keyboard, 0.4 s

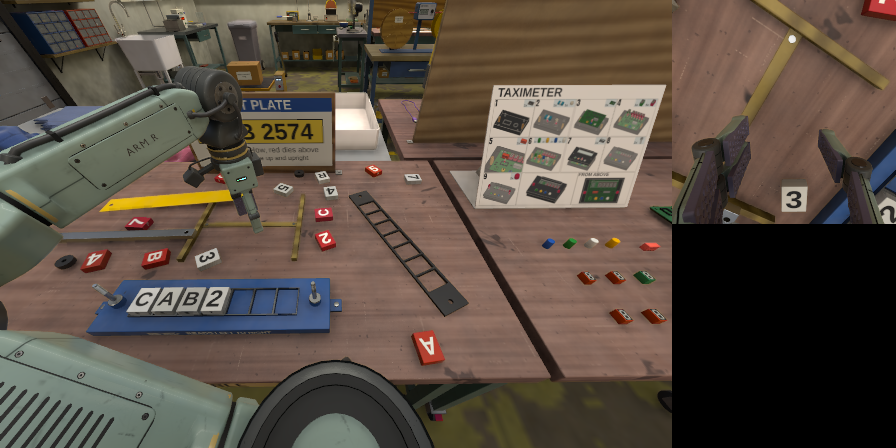R -189 353 380, 0 100 -1, 53 -1 -85, 64. Base. Head 0 45. Camera 421, 0 71 71, 100 0 0

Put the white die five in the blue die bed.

> d20 w110 q20 j1
